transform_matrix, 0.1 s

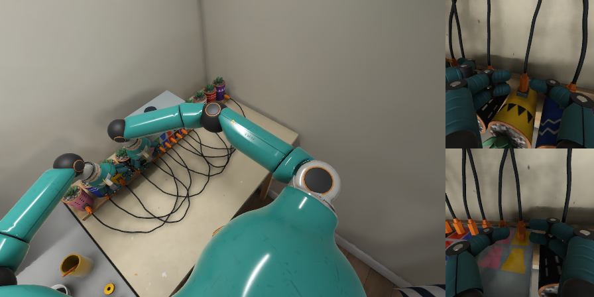R 607 5 65, 8 -18 -98, -15 97 -19, 26, tips 0 -23 130, 12 21 131, -12 21 131. L 586 134 66, 7 -33 -94, -16 93 -34, 26, tips 0 22 130, 12 -20 131, -12 -20 131. Base. Camera 49 84 786, 46 -38 -81, -65 -76 -2
right matrix: -0.985 -0.151 0.079 0.607 -0.163 0.969 -0.183 0.005 -0.049 -0.193 -0.980 0.065; gripper: 0.026; thumb: 0.000 -0.023 0.130; index: 0.012 0.021 0.131; middle: -0.012 0.021 0.131
left matrix: -0.985 -0.157 0.069 0.586 -0.171 0.928 -0.331 0.134 -0.012 -0.338 -0.941 0.066; gripper: 0.026; thumb: 0.000 0.022 0.130; index: 0.012 -0.020 0.131; middle: -0.012 -0.020 0.131
base: 0.000 0.000 0.000

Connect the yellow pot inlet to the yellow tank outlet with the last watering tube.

right matrix: -0.995 -0.074 0.064 0.590 -0.085 0.978 -0.189 0.001 -0.049 -0.193 -0.980 0.086; thumb: 0.000 -0.022 0.130
left matrix: -0.967 -0.237 0.097 0.568 -0.256 0.911 -0.324 0.131 -0.012 -0.338 -0.941 0.088; gripper: 0.025; thumb: 0.000 0.021 0.129; index: 0.012 -0.021 0.131; middle: -0.012 -0.021 0.131
